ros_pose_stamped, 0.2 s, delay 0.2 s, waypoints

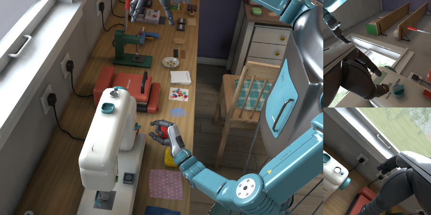R 561 -79 529, 0 0 -100, 100 0 0, 96, tips 15 -12 123, 21 106 124, 4 106 125. L 531 42 172, 86 -43 -26, 0 51 -86, 11, tips 15 -28 124, 15 -64 126, 6 -43 75. Camera 466 832 1015, 4 -73 -68, -99 -10 6
right_pose: {position: {x: 0.5611, y: -0.0787, z: 0.5287}, orientation: {x: -0.707, y: -0.707, z: 0.000, w: 0.000}}
right_gripper: {position: 0.0960}
right_thumb: {thumb_x: 0.0150, thumb_y: -0.0120, thumb_z: 0.1231}
right_index: {index_x: 0.0212, index_y: 0.1056, index_z: 0.1243}
right_middle: {middle_x: 0.0040, middle_y: 0.1063, middle_z: 0.1253}
left_pose: {position: {x: 0.5305, y: 0.0424, z: 0.1716}, orientation: {x: -0.246, y: 0.754, z: -0.428, w: 0.433}}
left_gripper: {position: 0.0109}
left_thumb: {thumb_x: 0.0152, thumb_y: -0.0280, thumb_z: 0.1244}
left_index: {index_x: 0.0154, index_y: -0.0644, index_z: 0.1255}
left_middle: {middle_x: 0.0063, middle_y: -0.0433, middle_z: 0.0747}

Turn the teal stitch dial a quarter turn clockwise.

right_pose: {position: {x: 0.5614, y: -0.0790, z: 0.5284}, orientation: {x: -0.707, y: -0.707, z: 0.000, w: 0.001}}
left_pose: {position: {x: 0.5699, y: 0.0239, z: 0.1534}, orientation: {x: -0.246, y: 0.755, z: -0.427, w: 0.433}}
left_gripper: {position: 0.0112}
left_thumb: {thumb_x: 0.0154, thumb_y: -0.0278, thumb_z: 0.1245}
left_index: {index_x: 0.0158, index_y: -0.0651, index_z: 0.1255}
left_middle: {middle_x: 0.0062, middle_y: -0.0432, middle_z: 0.0747}
